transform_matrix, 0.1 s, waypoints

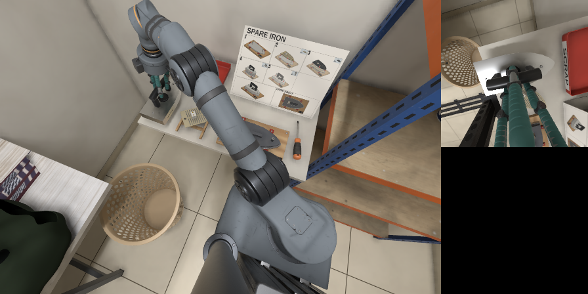R 399 615 152, 0 19 -98, 88 47 9, 39. Base. Camera -5 191 759, 37 14 -92, 36 -93 0
matrix: -0.475 0.880 0.003 0.399 0.865 0.466 0.186 0.615 0.163 0.091 -0.982 0.152; gripper: 0.039
base: 0.000 0.000 0.000

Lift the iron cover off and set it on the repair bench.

matrix: -0.497 0.868 -0.002 0.400 0.852 0.489 0.187 0.626 0.163 0.091 -0.982 0.133; gripper: 0.028
